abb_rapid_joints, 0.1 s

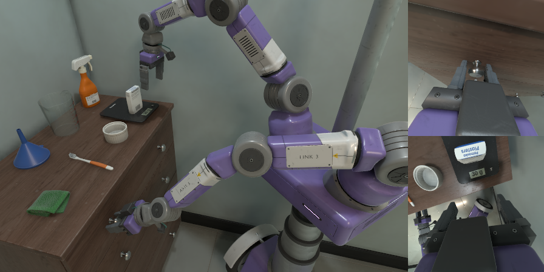R joints 6 25 -62 82 15 60 -12, 322 -600 359, 8 -11 -99, -81 -59 0, 94. L joints -40 104 -34 48 -34 -22 47, 619 -270 59, 60 -59 -54, -71 -71 0, 42. Torso joints 300. Camera 638 353 792, -41 -71 -58, -86 50 -1
T_ROB_R: MoveAbsJ [6.1,24.5,-62.0,82.1,15.1,59.9,-12.3], vmax, fine, tool0;
T_ROB_R: g_MoveTo 94.0;
T_ROB_L: MoveAbsJ [-40.1,104.4,-34.2,47.7,-33.7,-21.8,46.6], vmax, fine, tool0;
T_ROB_L: g_MoveTo 41.9;
Set_torso [300.0];

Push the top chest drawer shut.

T_ROB_R: MoveAbsJ [6.3,24.7,-61.9,81.9,15.3,59.9,-12.4], vmax, fine, tool0;
T_ROB_L: MoveAbsJ [-40.4,104.4,-34.5,48.3,-32.7,-22.3,46.0], vmax, fine, tool0;
T_ROB_L: g_MoveTo 60.3;
